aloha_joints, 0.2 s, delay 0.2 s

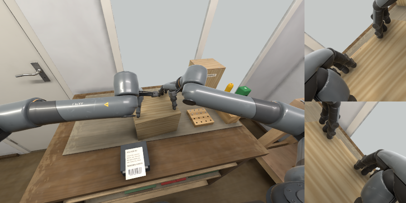R joints 44 73 -44 130 55 -64 45, 550 -148 180, 5 1 -100, 92 40 5, 96, tips 17 -12 121, 29 105 123, 6 106 124, -18 106 121. L joints 75 51 -72 126 49 -84 85, 526 0 186, 0 0 -100, -99 11 0, 96, tips 17 13 122, 29 -106 123, 6 -107 124, -18 -107 121. Torso joints 634. Base. Head -8 43. Camera 131 -11 574, 73 -10 -68, -14 -99 0
[1.309, 0.898, -1.252, 2.194, 0.852, -1.460, 1.487, 1.00, 0.017, 0.013, 0.122, 0.029, -0.106, 0.123, 0.006, -0.107, 0.124, -0.018, -0.107, 0.121, 0.776, 1.273, -0.771, 2.270, 0.965, -1.123, 0.789, 1.00, 0.017, -0.012, 0.121, 0.029, 0.105, 0.123, 0.006, 0.106, 0.124, -0.018, 0.106, 0.121, 0.634, 0.000, 0.000, 0.000, -0.137, 0.749]

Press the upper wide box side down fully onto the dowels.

[1.309, 0.897, -1.252, 2.189, 0.852, -1.458, 1.484, 1.00, 0.017, 0.012, 0.122, 0.029, -0.106, 0.124, 0.006, -0.106, 0.125, -0.018, -0.107, 0.121, 0.764, 1.273, -0.774, 2.270, 0.944, -1.107, 0.793, 0.89, 0.017, -0.006, 0.123, 0.029, 0.105, 0.123, 0.006, 0.106, 0.124, -0.018, 0.105, 0.121, 0.633, 0.000, 0.000, 0.000, -0.137, 0.748]
